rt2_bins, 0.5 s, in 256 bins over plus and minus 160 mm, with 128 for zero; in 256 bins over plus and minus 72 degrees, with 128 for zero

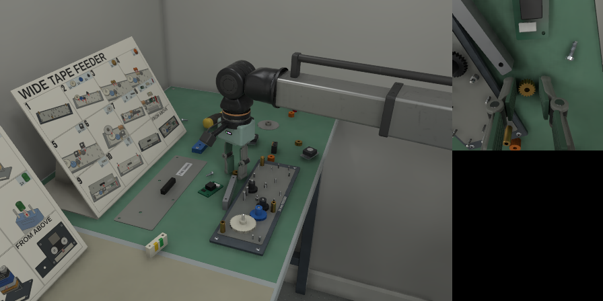R 856 -132 18, 0 0 -100, 94 -34 0, 27. Base. Camera 578 673 561, 30 -81 -50, -94 -35 0

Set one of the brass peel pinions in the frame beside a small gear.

0 128 128 128 127 128 128 225 128 128 128
